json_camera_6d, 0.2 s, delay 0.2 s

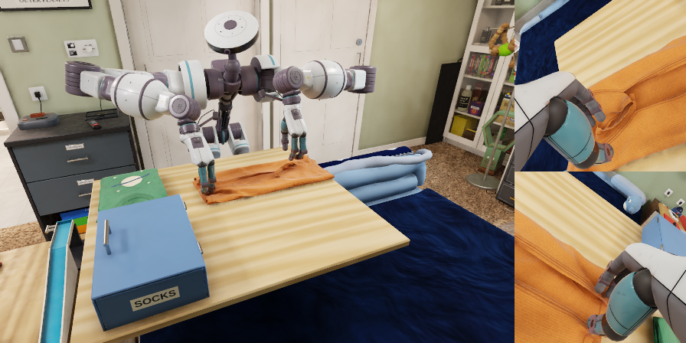R -170 39 1046, 0 86 51, 37 48 -80, 40, tips 21 28 153, 30 88 155, 5 88 154. L 119 -75 1164, -8 77 63, -41 -60 68, 40, tips 21 -27 154, 30 -88 155, 6 -88 154. Base. Camera 1407, -2 -89 -46
{"right": {"position": [-0.170, 0.039, 1.046], "rotation": [0.930, -0.188, 0.316, 0.368, 0.476, -0.799], "gripper": 0.040, "thumb": [0.021, 0.028, 0.153], "index": [0.030, 0.088, 0.155], "middle": [0.005, 0.088, 0.154]}, "left": {"position": [0.119, -0.075, 1.164], "rotation": [-0.908, 0.206, -0.365, -0.411, -0.603, 0.684], "gripper": 0.040, "thumb": [0.021, -0.027, 0.154], "index": [0.030, -0.088, 0.155], "middle": [0.006, -0.088, 0.154]}, "base": [0.000, 0.000, 0.000]}

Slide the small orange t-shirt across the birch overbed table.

{"right": {"position": [-0.170, 0.039, 1.046], "rotation": [0.930, -0.189, 0.316, 0.368, 0.476, -0.799], "gripper": 0.040, "thumb": [0.021, 0.028, 0.153], "index": [0.030, 0.089, 0.154], "middle": [0.005, 0.088, 0.154]}, "left": {"position": [0.122, -0.059, 1.142], "rotation": [-0.891, 0.227, -0.393, -0.444, -0.616, 0.650], "gripper": 0.040, "thumb": [0.022, -0.027, 0.154], "index": [0.030, -0.088, 0.155], "middle": [0.006, -0.088, 0.154]}, "base": [0.000, 0.000, 0.000]}
